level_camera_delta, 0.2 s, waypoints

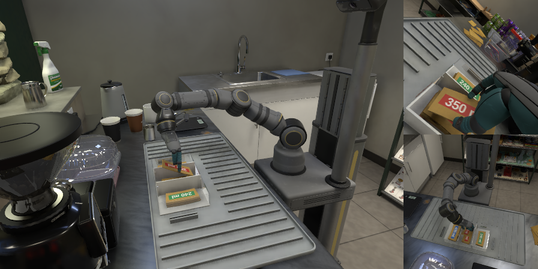R -93 425 723, 6 100 2, 24 0 -97, 25, tips 13 14 104, 13 65 105, 6 37 56. Base. Camera 509, -1 40 92, 100 3 0

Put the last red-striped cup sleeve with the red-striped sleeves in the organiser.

R499532500500500500485t500504499i501495499m500500500 B500500500
